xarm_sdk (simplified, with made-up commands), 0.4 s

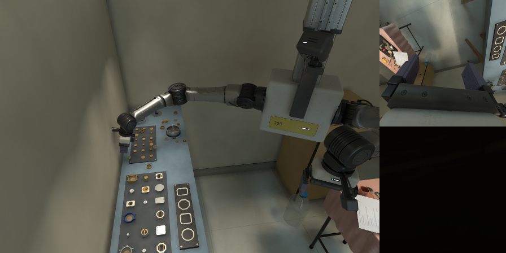R 353 -804 85, 12 -22 -97, -88 -48 0, 37. L 580 61 386, 0 0 -100, 0 -100 0, 94. Camera 1078 -129 914, -74 -30 -60, -36 93 -1
right.set_servo_cartesian([352.9, -803.7, 84.7, 179.8, -14.5, -61.3])
right.set_gripper_position(333)
left.set_servo_cartesian([580.3, 61.2, 385.7, -180.0, 0.0, 0.1])
left.set_gripper_position(850)

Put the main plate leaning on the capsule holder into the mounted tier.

right.set_servo_cartesian([352.6, -803.4, 44.0, 179.9, -14.6, -61.2])
left.set_servo_cartesian([580.1, 61.6, 386.0, -180.0, 0.0, 0.2])
